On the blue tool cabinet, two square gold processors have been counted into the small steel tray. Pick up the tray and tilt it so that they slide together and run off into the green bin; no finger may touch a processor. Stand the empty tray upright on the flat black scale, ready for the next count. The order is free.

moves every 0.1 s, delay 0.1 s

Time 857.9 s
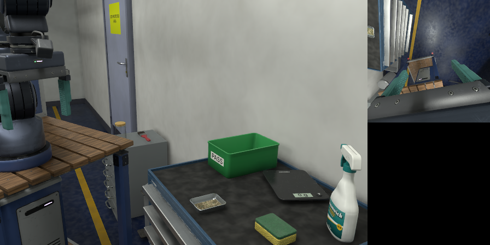C517 R430546402500600500441500419110e371421489

hold
R505502502500499500500
R514507506499498499500
R527513512498494497500
R539519518497489494500
R547523521496484492500
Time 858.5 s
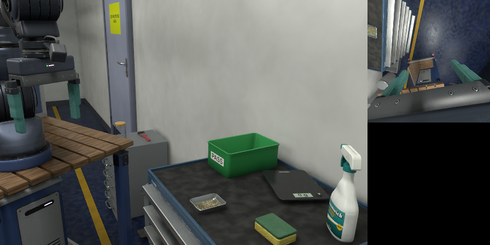C517 R437550405502600498445500417110e372421489

R551525522495483491500
R552526523496483491500
R552526523496483491500
R551528523497482490500
R551528523497482490500
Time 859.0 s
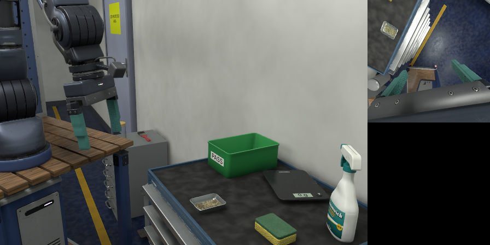C517 R460561415516598494469500405110e379422483

R550529523498482490500
R549530523499483490500
R548532523499483489500
R547534522500483489500
R545535522500482489500
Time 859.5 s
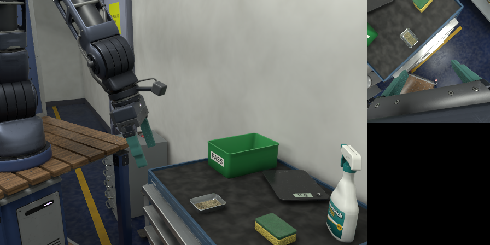C517 R482575425533595499496500400110e391426472

R543536521501482489500
R540538520502481489500
R538540518502482489500
R533539517503482490500
R528536515503484490500
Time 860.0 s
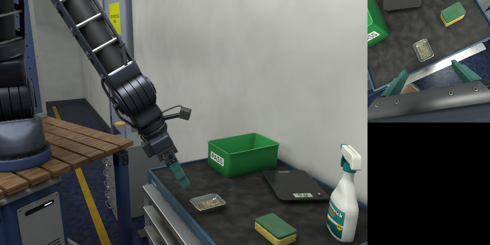C517 R501593435546588512525500403110e401438443

R522532512503486491500
R517528508503489493500
R511523506502492495500
R507517504
R504510502
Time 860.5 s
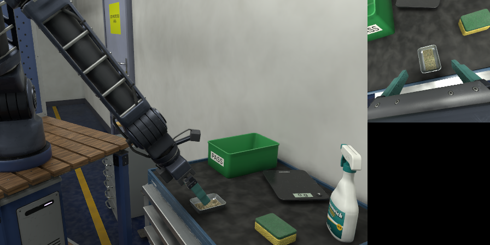C517 R510607440551582524543500410110e404458413

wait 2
R500500500
hold
R500500500500500500487
R502503501
R506509503
R509514505
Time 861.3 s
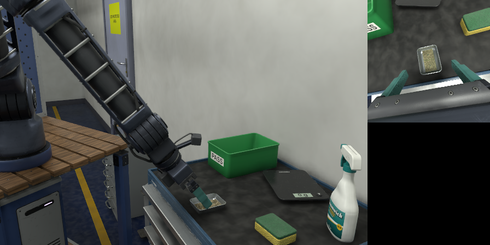C517 R511609440552582524543500410110e405462409

R511517506
R510515505
R509512504
R505507502
hold
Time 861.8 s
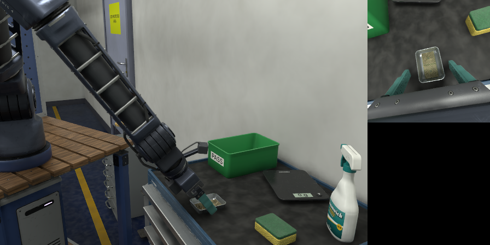C517 R515615442552582525543500410097e411468406

hold
R500499500500500500460
R500499500500500500460
R500500500500500500460
R500500500500500500461
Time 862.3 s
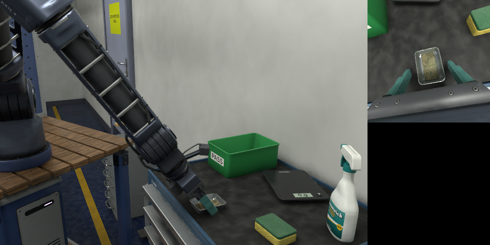C517 R516616442552582525543500410081e412469406

hold
hold
hold
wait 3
R500492501
R501482502
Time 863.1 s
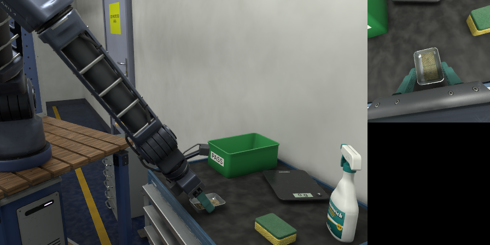C517 R516616442552582525543500410062e412469406

R504470506500495500500
R508463510500490500500
R511463514500484500500
R513468517500481500500
R515474519500479500500
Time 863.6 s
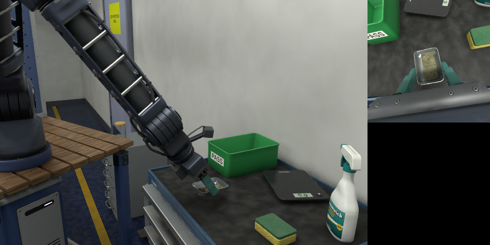C517 R518604446549582530552500415062e410459415

R516477522501478500500
R518479524501478500500
R520482526500478500500e519502510
R521484528500479500500e522504510
R522486530500479500500e525506510
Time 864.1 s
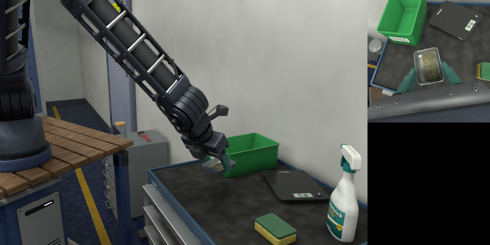C517 R525593456536582545578500437062e416457421

R522488531500479500500e527509509
R523490532498479500500
R522492531496479501500
R522494531493480502500
R521495529490482503500
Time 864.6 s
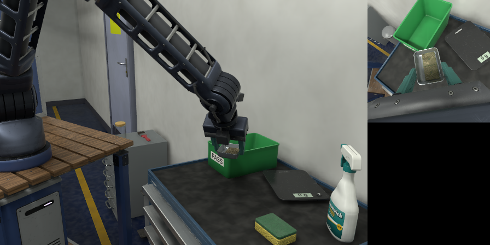C517 R536588470518583552594500467062e429460427

R520497528488483502500
R520498527487483501500
R520500526487482501500
R520500526487482500500
R519502526488483500500
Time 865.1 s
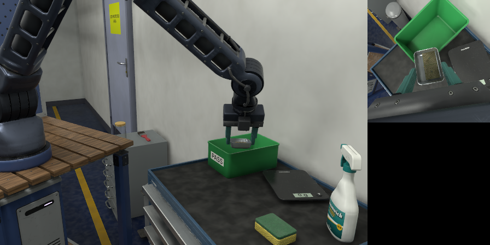C517 R545587483502592539600500495062e443461442

R518503525489485499500
R517505524491487499500
R514505520494491499500
R510505515
R506502508499498499500
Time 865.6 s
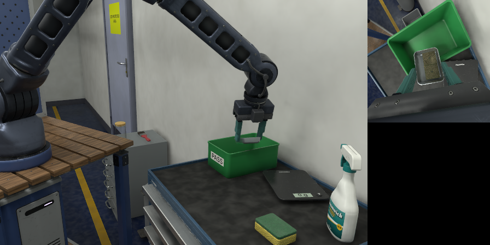C517 R553589494496597523598500519062e454463455

hold
hold
hold
R500499501496500500500
R500499501491500499500
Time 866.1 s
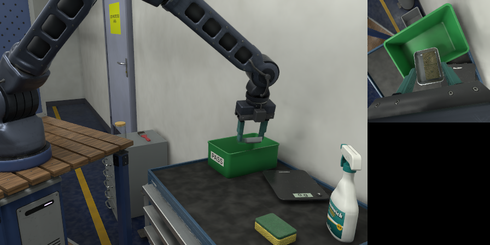C517 R555589496496597522598499520062e455464457

R499498503485500497500
R499498503481500496500
R499498505479500496500
R500498504478500495500
R499499505478500495500
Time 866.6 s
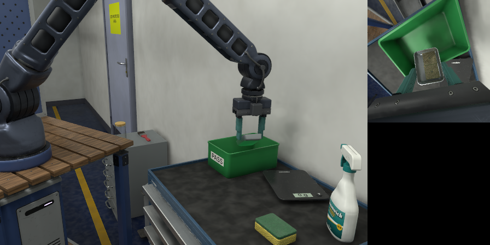C517 R555589497500600497598500520062e455459471

R498499506478500495500
R498500506478500496500
R498499507478500496500
R498500507478500496500
R499500508478500495500
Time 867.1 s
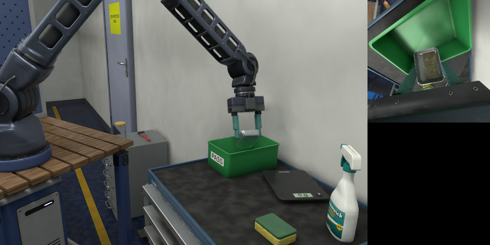C517 R554589500507593463598500520062e456456494

R499501508478500495500
R499501509478500495500
R498502509478500496500
R497503509478500496500
R497503509478500496500
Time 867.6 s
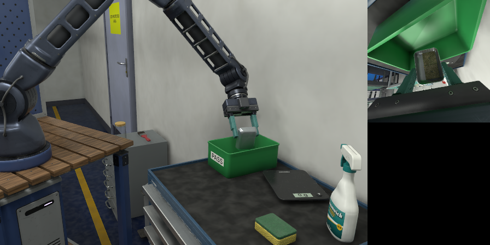C517 R553590503513574435598500520062e458459514

R498503510478500495500
R499501509479500496500
R499500508482500496500
R498499506485500497500
R498500506488500497500
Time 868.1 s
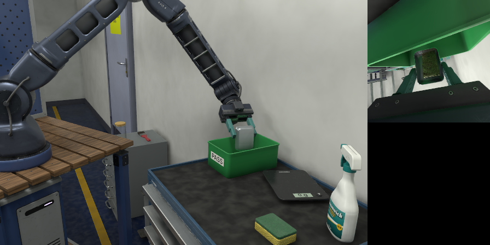C517 R553591507518549415598500520062e462468532

R499500504491500498500
R499500503494500499500
hold
hold
R500500500
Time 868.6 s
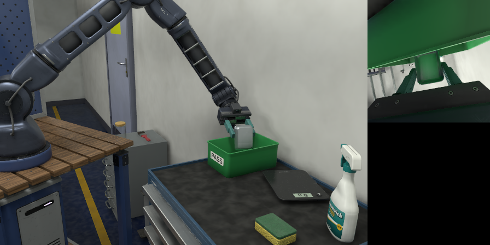C517 R552591509519539410598500520062e463472539

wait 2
R501493498503500501500
R502486496508500502500
R504478491514500503500
R506478488519500503500
R509478486521501504500
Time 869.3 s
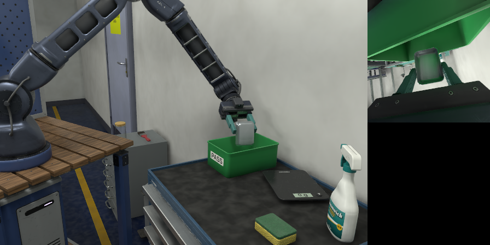C517 R553586507518550415598500520062e461467533

R511481485521502504500
R513483484521503504500
R513486483521505503500
R514489482521507503500
R513493482520509503500
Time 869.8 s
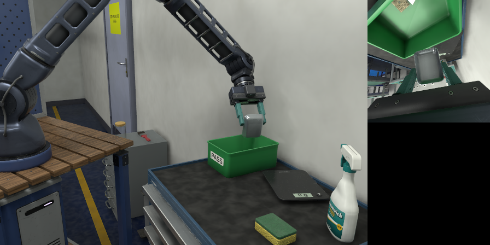C517 R558578500510576435599500515062e456457515

R514495481520509502500
R514497482520509501500
R515499482520509501500
R515502482520510500500
R515504482520510500500
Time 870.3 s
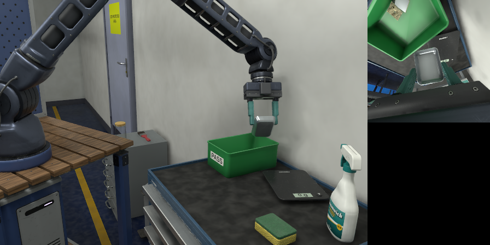C517 R565576491500592462600500501062e458458497

R514506482520509499500
R514508482520509498500
R514511483520509498500
R515513484520509497500
R514515485519509497500
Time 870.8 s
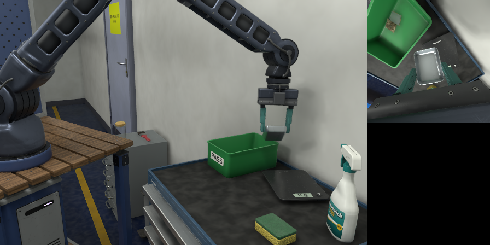C517 R572580483499600492599500486062e461463479

R513516485519510496500
R512518486519510495500
R512520488520509494500
R511522489520509494500
R510524490519509494500
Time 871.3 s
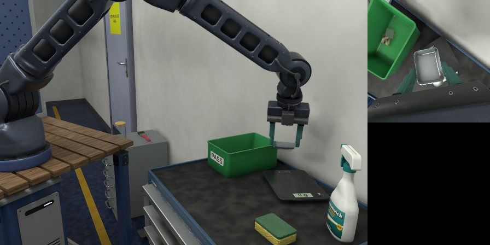C517 R578588477507597523596500471062e463471460

R509526492518509493500
R508526494517509493500
R507527495516509493500
R505527496514508494500
R505529497510507495500
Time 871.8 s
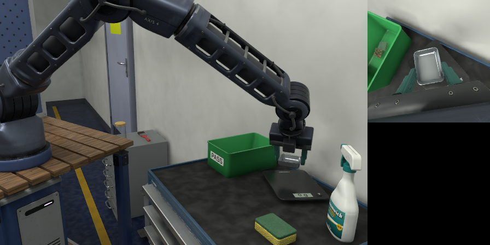C517 R582600474521586546591500458062e463483440

R504528497506505497500
R503526498
R501519499
R501513500
R500507500
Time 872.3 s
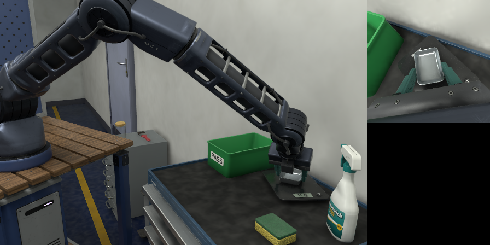C517 R583611473527582551588500453062e464493431

hold
hold
R500502500500500500513
R500501500500500500519
R500500501
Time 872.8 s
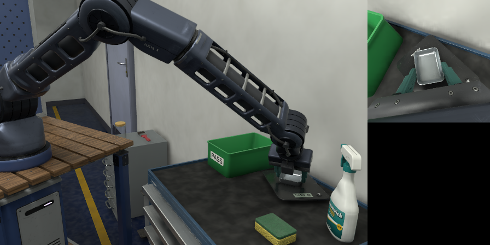C517 R583612473527582551588500453062e464494430

hold
hold
R500499499500500500529
R499493498
R498485496e495488505
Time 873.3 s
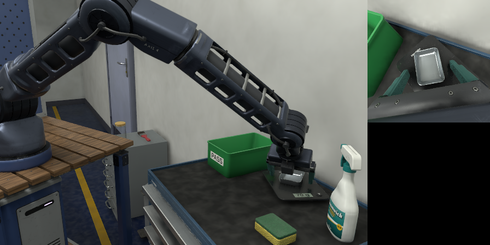C517 R583612473527582551588500453110e464494430

R497472494e490480506
R496463492e486475505
R495455490e482473502
R494455490e482474502
R495461492e485478503
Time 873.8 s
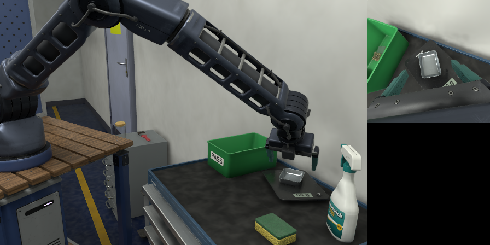C517 R582597469527582551588500453110e460485432

R497470494e488484502
R498483497e494491501
Re497496500
hold
hold
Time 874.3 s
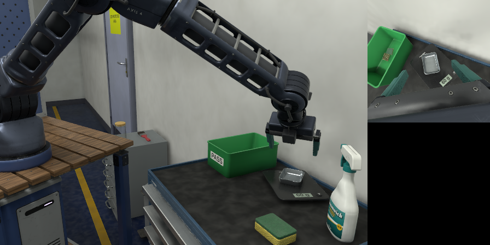C517 R580587467527582551588500453110e455478433

hold
hold
hold
hold
hold
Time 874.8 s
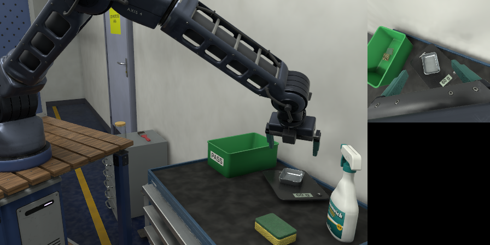C517 R580587467527582551588500453110e455479433

hold
hold
hold
hold
hold
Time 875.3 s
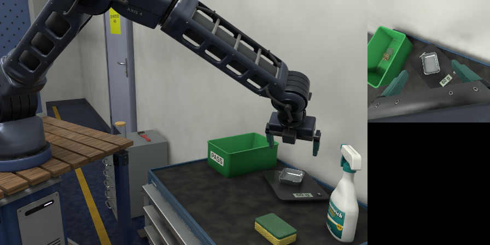C517 R580587467527582551588500453110e455479433

done
